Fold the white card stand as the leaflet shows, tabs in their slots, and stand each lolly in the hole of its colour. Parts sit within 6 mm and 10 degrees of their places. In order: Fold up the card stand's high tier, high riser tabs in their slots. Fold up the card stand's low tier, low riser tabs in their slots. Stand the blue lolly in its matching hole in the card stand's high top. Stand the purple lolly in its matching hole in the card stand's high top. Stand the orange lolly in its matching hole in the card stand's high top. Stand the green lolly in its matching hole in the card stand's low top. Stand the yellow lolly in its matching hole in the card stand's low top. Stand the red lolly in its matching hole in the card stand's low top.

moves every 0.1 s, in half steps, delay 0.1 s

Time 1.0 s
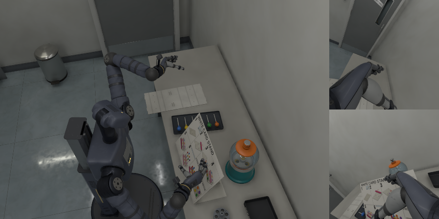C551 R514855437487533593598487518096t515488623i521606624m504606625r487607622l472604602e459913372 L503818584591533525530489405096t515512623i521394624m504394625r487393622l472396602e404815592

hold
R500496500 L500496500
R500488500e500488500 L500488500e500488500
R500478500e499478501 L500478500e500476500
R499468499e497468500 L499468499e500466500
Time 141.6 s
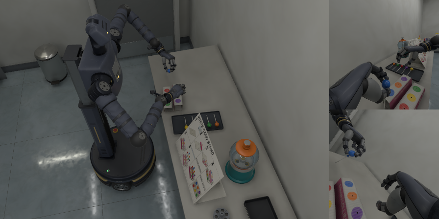C551 R504888588539582542555443561040t515520624i524574626m507574625r490540566l479539559e445855477 L489883634505576436413535535019t515471624i525437626m506437625r490457556l478458551e414819721

L572504427495494514500
L567510441497496508500
L551516457500498504500
L529524477500498502500
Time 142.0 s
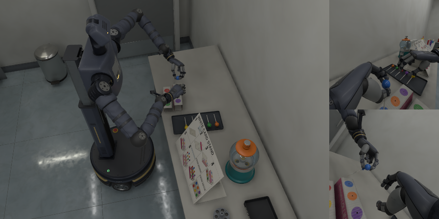C551 R504888588538582542555443561040t515520624i524574626m507574625r490540566l479539559e445855477 L503885618499573432409527530019t515471624i525437626m506437625r490457556l478458551e436823714

L511528493
L502520500
hold
hold
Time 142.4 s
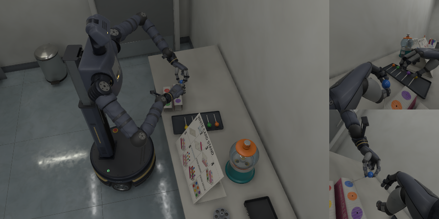C551 R504888588538582542555443561040t515520624i524574626m507574625r490540566l479539559e445855477 L507890615499573432408526530019t515471624i525437626m506437625r490457556l478458551e440828711

hold
hold
L500504498502502498500
L500510496504504498500
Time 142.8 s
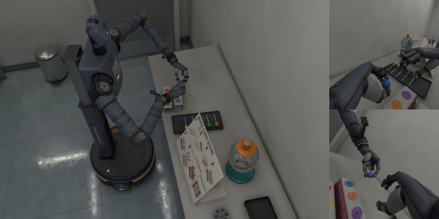C551 R504888588538582543555443561040t515520624i524574626m507574625r490540566l479539559e445855477 L507890615499573432408526530019t515471624i525437626m506437625r490457556l478458551e440828711

L502510498504502500500
L500506500
L498504500498500498500
L496502502496500496500
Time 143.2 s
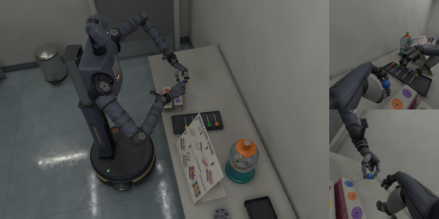C551 R504888588538582542555443561040t515520624i524574626m507574625r490540566l479539559e445855477 L508892615498575434409525532019t515471624i525437626m506437625r490457556l478458551e441828710

L491500507489500491500
L487496513482500484500
L482498520478500482500
L481496524476500479500e433558505
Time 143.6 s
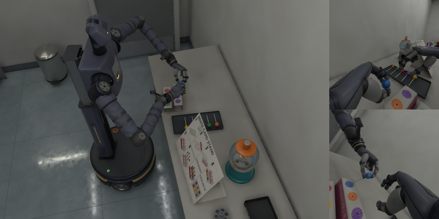C551 R504888588538582543555443561040t515520624i524574626m507574625r490540566l479539559e445855477 L506891616503569428411534529019t516471624i525437626m506437625r490457556l478458551e434837712

L481498524476500477500t501480493i497512496e440550500
L479500524476500477500e446546496
L479502524476500479500
L482502522476500481500
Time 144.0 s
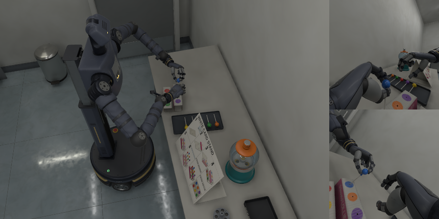C551 R504888588538582543555443561040t515520624i524574626m507574625r490540566l479539559e445855477 L502890621513555417418553522020t515471624i524437626m506437625r490457556l478458551e420848712

L489502513485500488500
L496500504494500495500
hold
hold
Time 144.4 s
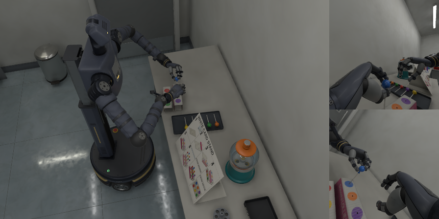C551 R504888588538582542555443561040t515520624i524574626m507574625r490540566l479539559e445855477 L500890624518544412424563516020t515471624i524437626m506437625r490457556l478458551e416852711

L498522500498500500500t501482495i498511497m501508497
L496544502t500486497i498509498m501506498
L496554504498500498500t500489497i499507498m500504498
L498552504496500496500t500491498i499506499m500503499
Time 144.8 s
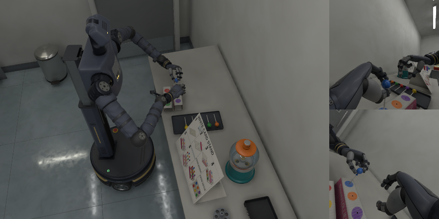C551 R504888588538582542555443561040t515520624i524574626m507574625r490540566l479539559e445855477 L499893624518543411424563515020t515472624i524437626m507437625r490457556l478458551e416855709

L498542502t500492498i499504499
L498526500t500493498m500502499r500500501l500500501
L500512500r500500502l500501502
Lt501494499i500504499m500502499r500501502
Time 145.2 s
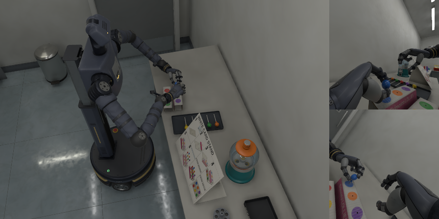C551 R504888588538582542555443561040t515520624i524574626m507574625r490540566l479539559e445855477 L499903625519541411425565514021t514472624i524437626m507436625r490457556l478458551e416861706

Lr500501502l501501502
Lt500495499r500501502
Lt500496499i499503499
Lt500499500i499501500m500501500r500500499l499500500
Lt500501500i500499500m500499500l499500499
Lt500502500i500498500m500498500
Lt500504500i500497500m500497500
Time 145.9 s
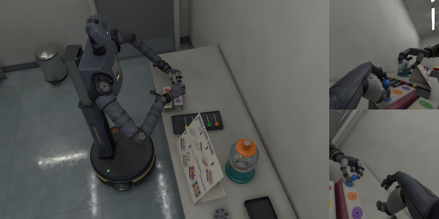C551 R504888588538582542555443561040t515520624i524574626m507574625r490540566l479539559e445855477 L499904624519541411425565514023t515473624i524435626m507435625r490458559l478459553e416861705

Lt500505500i500496500m500495500
Lt500508500i499489499m500492500r500500503l501501502
Lt500506500i499492499r500500504l501502503
Lr500501503l502502503
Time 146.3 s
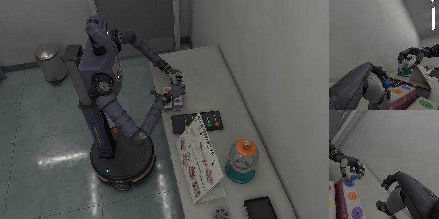C551 R504888588538582542555443561040t515520624i524574626m507574625r490540566l479539559e445855477 L499904624519541411425565514034t515478624i524430626m507429625r490459558l478460553e416861705

Lr500500502l501500504
L500500500r500500502
Lr500500502l500500503
Lr500500502l500500502
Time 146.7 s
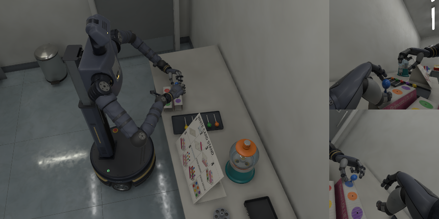C551 R504888588538582542555443561040t515520624i524574626m507574625r490540566l479539559e445855477 L499904624519541411425565514042t515482624i523424625m507425625r490459562l479461557e416861705

Lr500500502
Lr500500502
hold
Lr500501501
R500500498 L498496502r500501501
R505506488504508504500 L497480512
R510510477505518511500 L495460524
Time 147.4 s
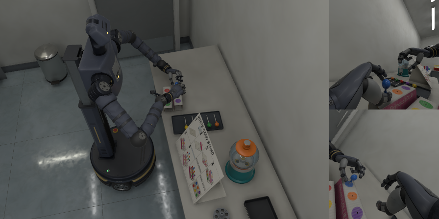C551 R504888588538582542555443561040t515520624i524574626m507574625r490540566l479539559e445855477 L499904624519541411425565514042t515482624i523424625m507425625r490459566l479461559e416861706

R514514467506526515500 L493442527
R516518463508530517500 L497440528
R518520462508532517500 L514484540506502499500
R520520462508532517500e484514500 L531538552512506497500
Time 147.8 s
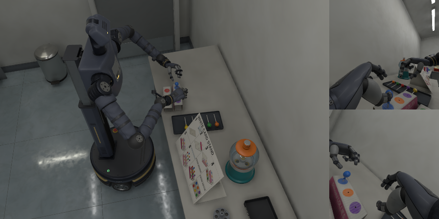C551 R507891581537584540570446547040t515520624i524574626m507574625r490540566l479539559e440859476 L498893630519541411425564514042t515482624i523424625m507425625r490460566l479461559e414852712

R520520462508532519500 L537562554520508498500
R520520462506532519500 L531560548528512497500
R518518462506532517500 L521544534533514495500
R516518461508532517500 L510526521535514494500
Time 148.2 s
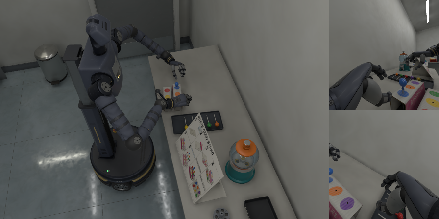C551 R511896573535587536586455525040t515520624i524574626m507574625r490540566l479539559e437862477 L504904641514554417428563528042t515482624i523424625m507425625r490460566l479461559e420851710

R518520462508532517500 L505514513535512494500
R520518462506532517500 L501506508535512494500
R518518462506532517500 L500502502535512494500
R518520462508530517500 L500500500535512492500
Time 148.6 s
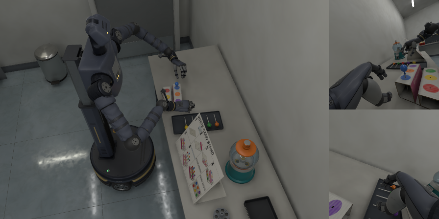C551 R515900564532589534594466500040t515520624i524574626m507574625r490540566l479539559e435865478 L506909645510573432434556551042t515482624i523424625m507425625r490460566l479461559e425846712

R518520462508530517500e505502507 L502502498535512492500
R518518462508532519500 L506504501535510494500
R520518462506532519500 L510506503529508495500
R520518462506532517500 L512506503521506496500
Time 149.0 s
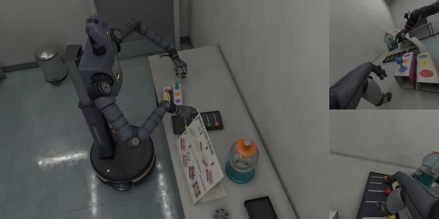C551 R519904557528590532595478479040t515520624i524574626m507574625r490540566l479539559e435866480 L506910646509586450441545567042t515482624i523424625m507425625r490460566l479461559e428840713

R518518462506532517500 L508504501510504497500
R516518463506530517500
R513514469507524513500
R510510477505516509500
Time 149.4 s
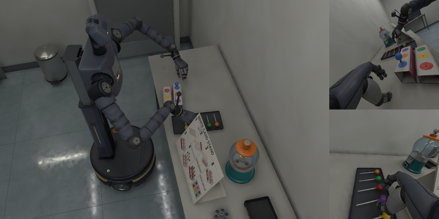C551 R523908547523592531588494453040t515520624i524574626m507574625r490540566l479539559e436868483 L508911647510592461445537575042t515482624i523424625m507425625r490460566l479461559e430838713

R505506488501508506500
hold
hold
hold
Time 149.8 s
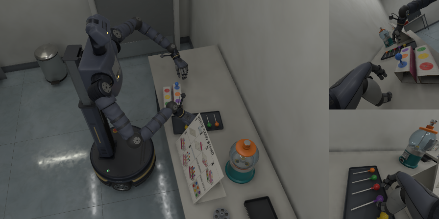C551 R524910544520593532584500446040t515520624i524574626m507574625r490540566l479539559e437868483 L508911647510592461445537575042t515482624i523424625m507425625r490460566l479461559e430838713

R500522500t500503500i500498500m500499500
R500544498t501509499i499495499m500496499r500500498l500501499e493508505
R500550498t500503500i500498500m500498500r500500499l501500500e493508505
R500544498t501509498i500495499m500495499r500500498l501500499
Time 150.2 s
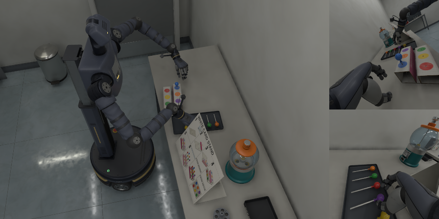C551 R524915544520593532584500446036t515522624i524572625m507573625r490540566l478539559e436869484 L508911647510592461445538575042t515482624i523424625m507425625r490460566l479461559e430838713

R500538500t500497500i501500500m500500501r500500501l500500501
R500528500
R500516500t499495501l500500501
hold
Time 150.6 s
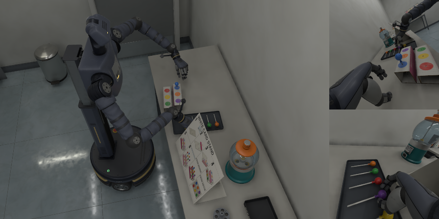C551 R525922544520593532584500446029t516526623i524570625m507570625r490540565l479539559e435871486 L508911647510592461445538575042t515482624i523424625m507425625r490460566l479461559e430838713

hold
Rm500500499
Rt500504500i500497500m500495499
Rt500512500i500489500m500488499
Rt500509500i500491500m500492500
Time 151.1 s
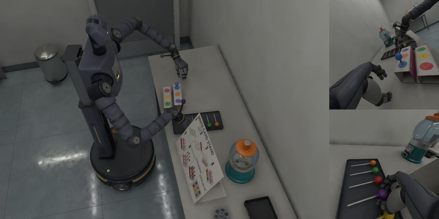C551 R525924544521593532584499446030t515524624i524569625m507569625r490540566l479539560e435872486 L508911647510592461445538575042t515482624i523424625m507425625r490460566l479461559e430838713

Rt501505499i499499499m499499499r500500499l500500499
Rt501510497i498499499m499498498r500500497l500500497
Rt501513495i498498498m499496497l501500497
Rt501511497i499495499r500500497
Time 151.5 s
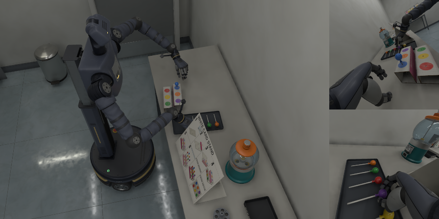C551 R525924544521593532584500446023t515529624i524566625m506566625r490540565l479539559e435872486 L508911647510592461445538575042t515482624i523424625m507425625r490460566l479461559e430838713

Rt500511497i500493498m500493498r500500497l501501497
hold
Rr500500497
R500496500r500500497l500500498
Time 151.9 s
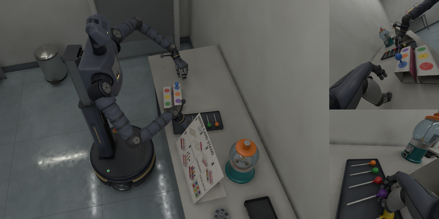C551 R525924544521593531584499446021t515530624i524565625m506566625r490540561l479540555e435872486 L508911647510592461445538575042t515482624i523424625m507425625r490460566l479461559e430838713

R500472500
R500448500i499495499r500501497l500500498
R500444500
R500454500500500500500e511484489
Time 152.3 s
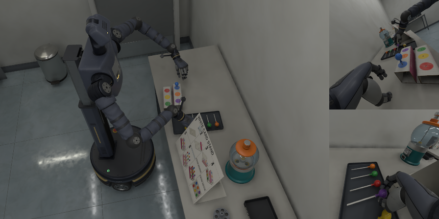C551 R525918544521593532584499446021t515530624i524565625m506566625r490540558l479540553e436870485 L508911647510592461445538575042t515482624i523424625m507425625r490460566l479461559e430838713

R500474500r499501499l500501499
hold
hold
Rr500502499l500501499
R498496504
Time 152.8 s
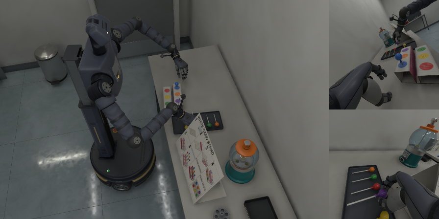C551 R525912544521593531584499446021t515530624i524565625m506566625r490542557l478541551e437868483 L508911647510592461445538575042t515482624i523424625m507425625r490460566l479461559e430838713

R492480519
R486462539498498498500
R478448556494496497500
R473438570490494497500
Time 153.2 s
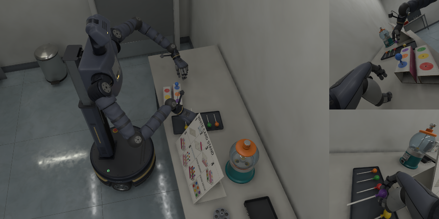C551 R522906549521593531585498447021t515530624i524565625m506566625r490543556l478542551e438869485 L508911647510592461445537575042t515482624i523424625m507425625r490460566l479461559e430838713

R472432575485490494500e542494541
R474434576481486492500e546488545
R477442568477484490500t500512497m500493498e543486547
R480452560473482487500t500511497e540486542
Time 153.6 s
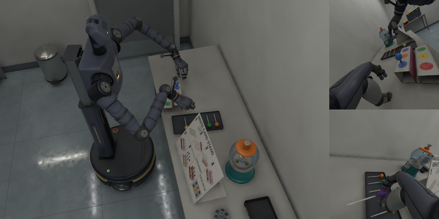C551 R517893564523594523588489454021t515530624i524565625m506566625r490543556l478542551e446868494 L508911647510592461445537575042t515482624i523424625m507425625r490460566l479461559e430838713

R485464549473480487500 L500500500
R490474539473480489500m500493497
R491482529471482489500
R493488525471482489500
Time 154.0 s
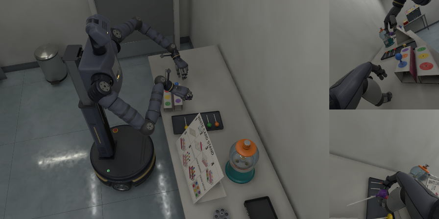C551 R514885574530595507592473470021t515530624i524565625m506566625r490543556l478542551e454864502 L508911647510592461445538575042t515482624i523424625m507425625r490460566l479461559e430838713

R494492521473480489500
R494494517473480489500
R494498515471482489500e517480510
R494500515471482489500e519480510
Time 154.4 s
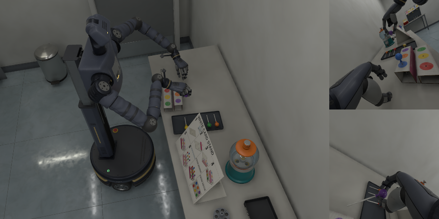C551 R513883578539592491592461491021t515530624i524565625m506566625r490543556l478542551e458861505 L508911647510592461445538575042t515482624i523424625m507425625r490460566l479461559e430838713

R492502515473482489500e515484510
R490504517473482489500
R488504517471482489500
R486508517473484491500
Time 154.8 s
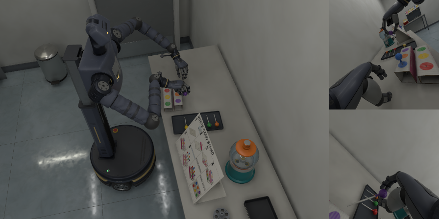C551 R511883582550583476587453516021t515530624i524565625m506566625r490543556l478542551e461858508 L508911647510592461445538575042t515482624i523424625m507425625r490460566l479461559e430838713

R484518514479486494500
R485528510486490497500
R490532503494496497500
R496530500
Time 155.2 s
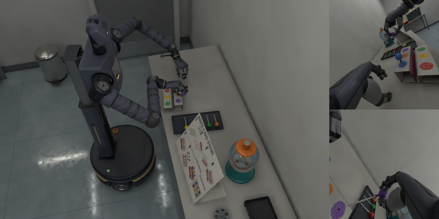C551 R508887584556577470583452530021t515530624i524565625m506566625r490543556l478542551e462857510 L508911647510592461445538575042t515482624i523424625m507425625r490460566l479461559e430838713

R500520500e500502502
Re504496500
hold
hold
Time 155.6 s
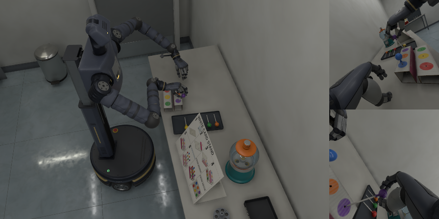C551 R508891585556577470582452530021t515530624i524565625m506566625r490543556l478542551e462858511 L508911647510592461445538575042t515482624i523424625m507425625r490460566l479461559e430838713

R500502498502500502500
R500504498504502504500
R500506498
R500506500
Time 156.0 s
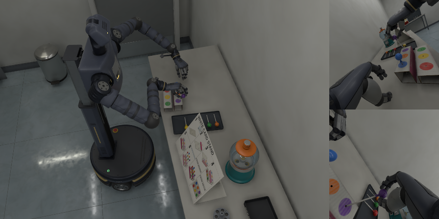C551 R508891584555578470583453529021t515530624i524565625m506566625r490543556l478542551e461859510 L508911647510592461445538575042t515482624i523424625m507425625r490460566l479461559e430838713

R500506500498500498500
R498504502496500496500
R491500507491500489500
R484496514484500482500
